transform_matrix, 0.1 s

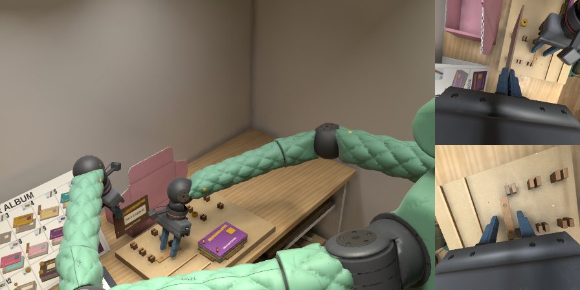R 731 390 868, -9 33 -94, 97 26 0, 40. L 819 513 1008, 10 -33 -94, -95 -30 0, 2. Camera -368 818 1942, 75 -42 -51, -50 -87 -2
right matrix: -0.244 0.966 -0.091 0.731 0.909 0.260 0.327 0.390 0.339 -0.003 -0.941 0.868; gripper: 0.040
left matrix: 0.285 -0.953 0.100 0.819 -0.896 -0.302 -0.326 0.513 0.341 0.004 -0.940 1.008; gripper: 0.002

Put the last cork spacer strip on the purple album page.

right matrix: -0.244 0.966 -0.090 0.730 0.908 0.260 0.327 0.391 0.340 -0.002 -0.941 0.862
left matrix: 0.285 -0.953 0.101 0.819 -0.896 -0.302 -0.326 0.513 0.341 0.003 -0.940 1.008; gripper: 0.000
